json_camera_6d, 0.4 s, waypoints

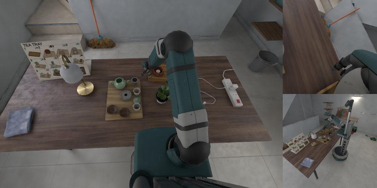R 45 -189 984, 19 40 90, -47 -77 44, 72, tips 15 -12 123, 15 106 123, 7 44 74. Base. Head 0 60. Camera 848, 0 -50 -87
{"arm": {"position": [0.045, -0.189, 0.984], "rotation": [-0.864, 0.503, -0.039, -0.466, -0.767, 0.441], "gripper": 0.072, "thumb": [0.015, -0.012, 0.123], "index": [0.015, 0.106, 0.123], "middle": [0.007, 0.044, 0.074]}, "base": [0.000, 0.000, 0.000], "head": [0.002, 1.047]}

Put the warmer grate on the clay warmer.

{"arm": {"position": [-0.068, -0.103, 0.914], "rotation": [-0.695, 0.710, -0.116, -0.696, -0.622, 0.358], "gripper": 0.073, "thumb": [0.015, -0.012, 0.123], "index": [0.015, 0.106, 0.123], "middle": [0.007, 0.044, 0.074]}, "base": [0.000, 0.000, 0.000], "head": [0.002, 1.046]}
